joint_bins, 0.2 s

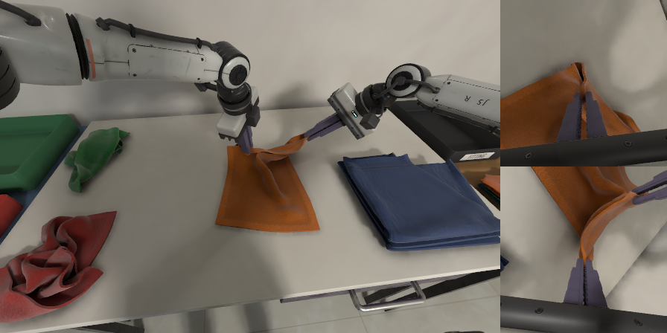R joints 88 56 -93 85 -74 50 62, 614 -238 904, 40 47 -79, 50 61 62, 3. L joints 109 0 -120 68 111 -57 123, 583 -43 902, 26 -14 -96, 84 -45 29, 9. Torso joints 315. Base. Head -6 47. Camera 150 -8 1284, 68 -7 -73, -10 -100 0

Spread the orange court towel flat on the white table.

130 123 117 125 122 117 144 2 120 126 127 118 126 131 120 17 128 128 128 128 128 128
